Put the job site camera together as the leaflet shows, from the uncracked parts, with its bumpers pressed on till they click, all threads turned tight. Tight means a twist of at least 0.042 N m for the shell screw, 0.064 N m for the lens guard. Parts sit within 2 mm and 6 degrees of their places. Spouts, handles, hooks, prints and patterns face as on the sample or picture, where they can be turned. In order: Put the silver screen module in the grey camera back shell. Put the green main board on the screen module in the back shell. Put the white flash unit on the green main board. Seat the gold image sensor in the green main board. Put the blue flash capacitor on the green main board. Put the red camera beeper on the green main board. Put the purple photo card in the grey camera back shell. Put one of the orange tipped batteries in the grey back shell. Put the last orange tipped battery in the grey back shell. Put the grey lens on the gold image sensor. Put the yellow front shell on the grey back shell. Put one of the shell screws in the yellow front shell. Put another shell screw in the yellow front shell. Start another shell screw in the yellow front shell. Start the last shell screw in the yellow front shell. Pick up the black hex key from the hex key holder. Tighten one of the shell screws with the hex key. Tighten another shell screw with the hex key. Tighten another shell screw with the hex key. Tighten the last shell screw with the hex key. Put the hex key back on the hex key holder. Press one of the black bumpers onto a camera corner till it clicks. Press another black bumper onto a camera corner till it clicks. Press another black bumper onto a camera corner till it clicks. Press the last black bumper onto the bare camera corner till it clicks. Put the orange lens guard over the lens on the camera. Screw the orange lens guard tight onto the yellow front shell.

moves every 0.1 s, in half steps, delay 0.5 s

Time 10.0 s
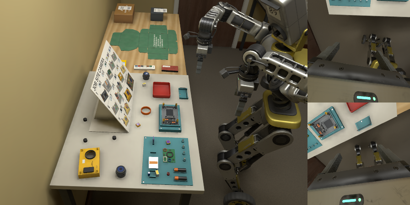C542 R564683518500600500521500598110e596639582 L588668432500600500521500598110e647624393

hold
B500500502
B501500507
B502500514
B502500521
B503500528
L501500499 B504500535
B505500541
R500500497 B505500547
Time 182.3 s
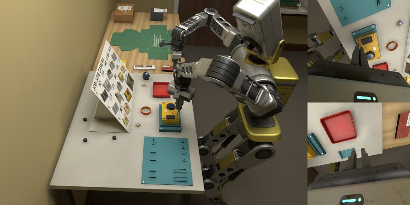C542 R538712552500600500502500600016e586656606 L538710467500600500414500552002e558615410

L499510501
L500512500
L500514500
L500510500500506500500
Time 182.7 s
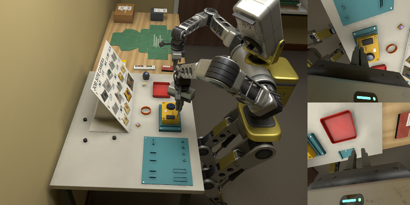C542 R538712552500600500502500600016e586656606 L539711467501600500413501549002e557616409

L500506500500510500500
L500506500500508500500
hold
hold
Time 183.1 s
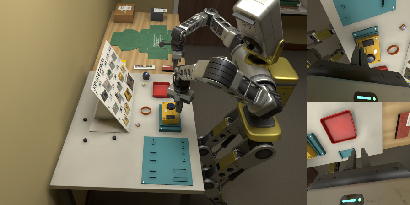C542 R538712552500600500502500600016e586656606 L538713467502600499413502549002e556617410

L501506499501548501500
L501506499503594503500e490524476
L501506499503610500500
L501506499501612499500e486530478
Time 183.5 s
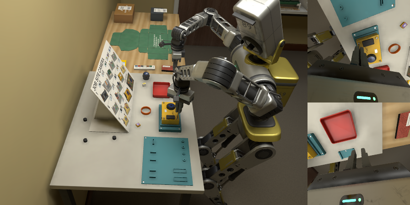C542 R538712552500600500502500600016e586656606 L538713467501600499415502553002e556618410

L501506499500614500500
L501506499500614500500
L501506499500614500500e490528485
L501506499501614499500
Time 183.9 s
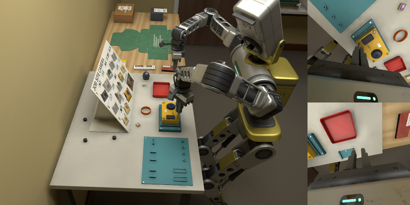C542 R538712552500600500502500600016e586656606 L539713467500600500447500585002e555620408

L500506500500614500500e491526489
L500506500499612499500
L500506500500612500500e491524492
L501506499500614500500
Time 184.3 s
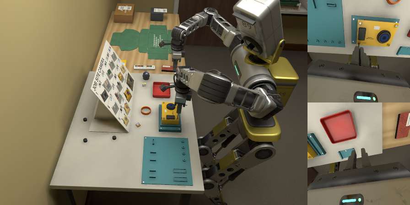C542 R538712552500600500502500600016e586656606 L539713466500600500528500596002e552626403

L501506499500614500500e494522492
L500506500499614499500
L500506500499614499500e494518494
L501506499501612499500
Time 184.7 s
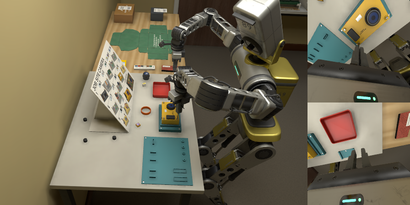C542 R538712552500600500502500600016e586656606 L539713466500600500590500544002e550631401

L501506499501612499500
L501506499500614500500e496518496
L501506499500614500500
L501506499499614499500e496516496
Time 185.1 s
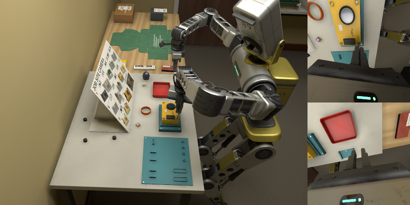C542 R538712552500600500502500600016e586656606 L538713466500600499592500461002e549636399

L500506500499614499500
L501506499500614500500e497514497
L501504499500612500500
L501500499500596500500
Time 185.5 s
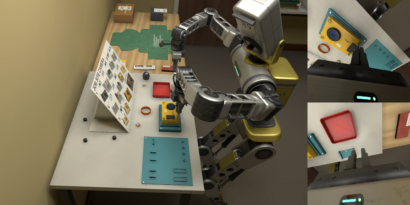C542 R538712552500600500502500600016e586656606 L538713466499600500533500406002e548639397

L501492499499518499500
L501486499499432499500e504480504
L500488497500390500500e507472504
L500496500500382500500e504480504
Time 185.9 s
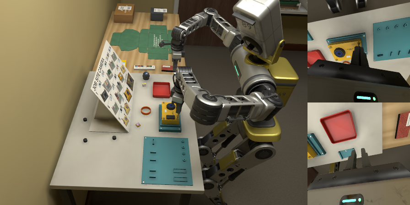C542 R538712552500600500502500600016e586656606 L538713467500600501451500413002e548642397

L500500500500382500500
L500500500500382500500e504482507
L500498500500380500500
L500498500500380500500e506480506
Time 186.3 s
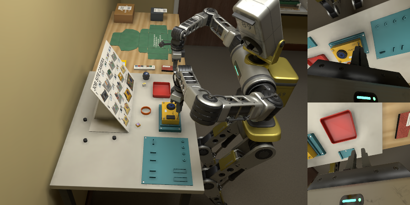C542 R538711552500600500502500600016e586656606 L538711466500600500458500409002e548642396

L500500500500382500500
L500500500500382500500e506478508
L501500501501380499500
L501500501501380499500e507476510
